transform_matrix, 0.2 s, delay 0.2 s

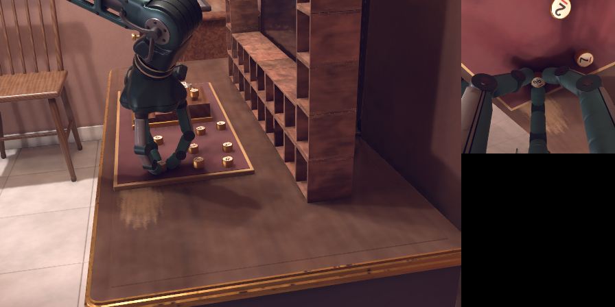R 149 -343 786, 0 0 -100, -40 -92 0, 14, tips 0 -15 152, 13 7 152, -14 8 152. Base. Camera -482 -825 1143, 80 45 -41, 47 -88 -5
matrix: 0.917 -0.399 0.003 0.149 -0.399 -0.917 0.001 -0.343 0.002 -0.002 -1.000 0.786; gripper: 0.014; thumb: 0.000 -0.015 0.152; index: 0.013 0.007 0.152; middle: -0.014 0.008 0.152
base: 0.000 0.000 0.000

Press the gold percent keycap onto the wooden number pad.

matrix: 0.901 -0.434 0.003 0.152 -0.434 -0.901 0.001 -0.340 0.002 -0.003 -1.000 0.800; gripper: 0.000; thumb: 0.000 -0.002 0.146; index: -0.002 -0.001 0.143; middle: 0.001 -0.001 0.143
